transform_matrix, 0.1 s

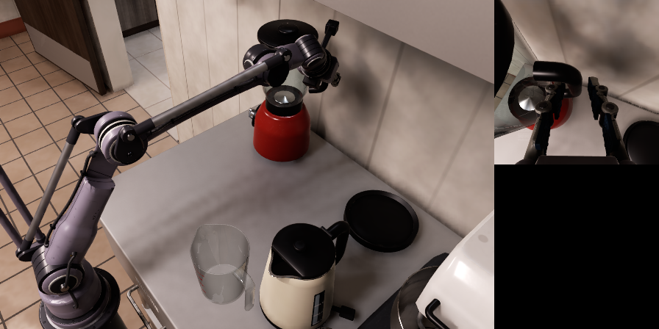R 719 -5 1177, 66 31 -69, 37 -93 -6, 34. Camera 26 -562 1752, 44 55 -71, 78 -63 -1
matrix: 0.653 0.374 0.658 0.719 0.219 -0.926 0.308 -0.005 0.725 -0.057 -0.687 1.177; gripper: 0.034

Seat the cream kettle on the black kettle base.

matrix: 0.648 0.374 0.663 0.713 0.223 -0.926 0.304 -0.008 0.728 -0.049 -0.684 1.181
